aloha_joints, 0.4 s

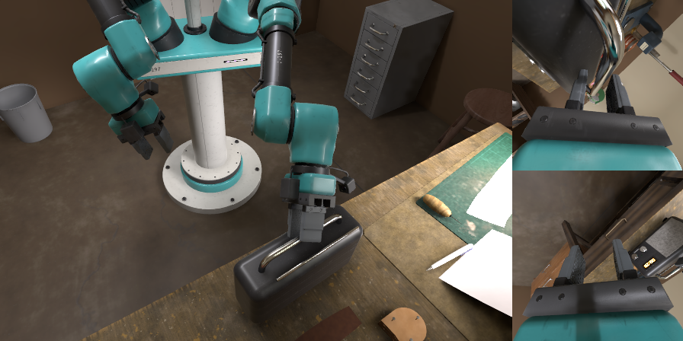R joints -8 42 94 -1 32 20, 693 -151 165, 20 35 -91, 18 90 39, 44. L joints -10 73 38 -15 22 -70, 986 96 187, 75 -26 -61, 67 24 71, 31. Camera 1276 -64 721, -64 16 -75, 22 98 1
[-0.178, 1.266, 0.660, -0.270, 0.392, -1.215, 0.33, -0.146, 0.730, 1.641, -0.018, 0.565, 0.344, 0.47]

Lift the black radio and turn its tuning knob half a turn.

[-0.179, 1.269, 0.658, -0.277, 0.384, -1.213, 0.00, -0.122, 0.860, 1.436, 0.388, 0.449, 0.097, 0.47]
